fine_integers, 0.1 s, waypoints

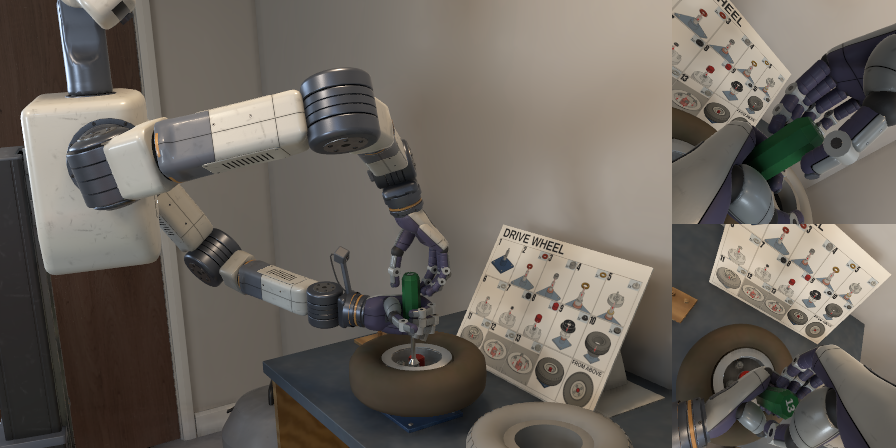R 553 -101 1106, -35 -2 -94, 94 4 -35, 39, tips 15 19 124, 21 74 126, 3 73 125, -12 75 122, -28 76 109. L 569 -157 1052, 23 -97 -3, -97 -23 6, 10, tips 9 -8 123, 20 -32 83, 5 -33 82, -9 -30 79, -18 -32 71. Base. Camera 86 -1429 1562, 24 94 -24, 96 -26 -6
55280,-10068,110636,-19839,-20783,3737,3920,1470,1937,12422,2109,7375,12554,346,7340,12473,-1243,7467,12189,-2784,7637,10899,56867,-15695,105221,14250,-10638,13149,964,918,-767,12348,1976,-3180,8343,516,-3282,8234,-944,-3041,7945,-1793,-3234,7095,0,0,0

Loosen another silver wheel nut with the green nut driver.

55336,-10063,110683,-25461,-11956,2159,3947,1479,1936,12423,2091,7416,12553,349,7346,12469,-1240,7473,12185,-2779,7655,10898,56869,-15696,105223,14270,-10622,13176,1066,988,-782,12332,1977,-3173,8343,513,-3273,8232,-957,-3020,7797,-1745,-3216,7129,-16,-3,-2
